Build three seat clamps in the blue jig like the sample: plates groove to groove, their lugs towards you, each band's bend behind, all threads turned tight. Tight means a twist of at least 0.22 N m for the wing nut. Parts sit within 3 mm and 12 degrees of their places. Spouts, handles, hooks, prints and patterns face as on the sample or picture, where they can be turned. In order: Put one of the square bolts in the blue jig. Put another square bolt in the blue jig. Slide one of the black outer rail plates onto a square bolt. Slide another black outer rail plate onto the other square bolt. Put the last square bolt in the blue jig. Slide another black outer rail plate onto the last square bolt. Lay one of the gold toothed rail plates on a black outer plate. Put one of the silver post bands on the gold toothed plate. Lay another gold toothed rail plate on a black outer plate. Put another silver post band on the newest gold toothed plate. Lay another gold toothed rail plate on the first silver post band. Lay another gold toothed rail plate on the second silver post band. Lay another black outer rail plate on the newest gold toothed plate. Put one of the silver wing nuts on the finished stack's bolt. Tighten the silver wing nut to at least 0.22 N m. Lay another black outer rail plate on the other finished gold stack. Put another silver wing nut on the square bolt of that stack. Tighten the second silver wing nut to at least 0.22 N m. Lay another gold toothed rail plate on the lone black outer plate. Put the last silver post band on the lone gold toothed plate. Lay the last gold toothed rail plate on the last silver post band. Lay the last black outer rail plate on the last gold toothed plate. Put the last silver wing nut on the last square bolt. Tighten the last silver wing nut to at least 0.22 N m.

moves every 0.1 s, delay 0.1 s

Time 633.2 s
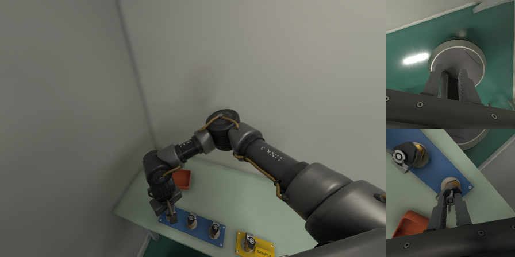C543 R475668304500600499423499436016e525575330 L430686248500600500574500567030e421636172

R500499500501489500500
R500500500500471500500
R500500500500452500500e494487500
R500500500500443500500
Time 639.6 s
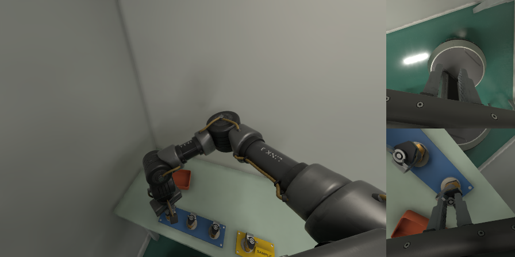C543 R475668304500600499423499436016e525577330 L430686248500600500574500567030e420636172

R500500500501501500530
Re497496500
hold
R500500500
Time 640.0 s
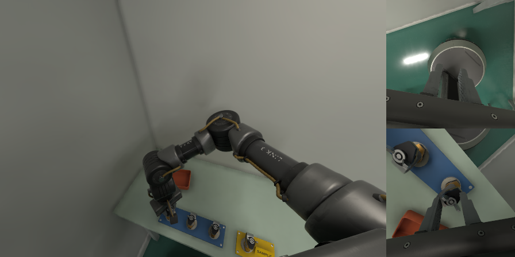C543 R475668304500600500423500436040e525576330 L430686248500600500574500567030e420635172

hold
hold
R500497500
R500485500e495480502
R500472500e495468504
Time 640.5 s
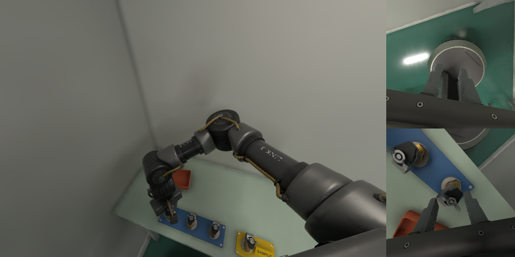C543 R475667304500600500423500437046e525576330 L430685248500600500574500567030e420636172

R500468499e500476504
R500473499e505495503
R501484500e503503501
hold
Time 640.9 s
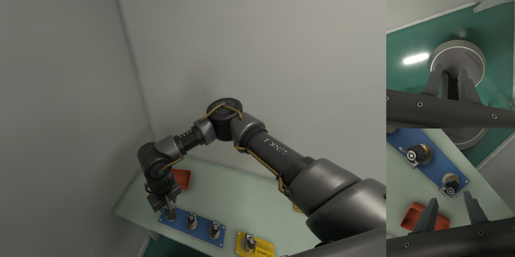C543 R475655304499600500423500436046e525567332 L430686248500600500574500567030e421636172

hold
hold
R500500500
hold
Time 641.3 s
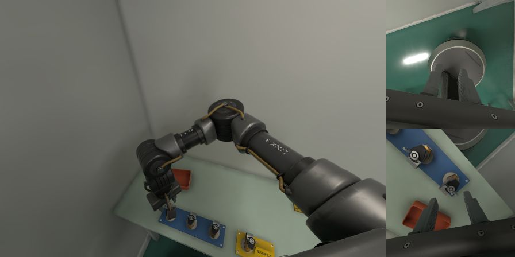C543 R475654304500600500423500436046e525567332 L430686248500600500574500567030e420636172

hold
hold
hold
hold
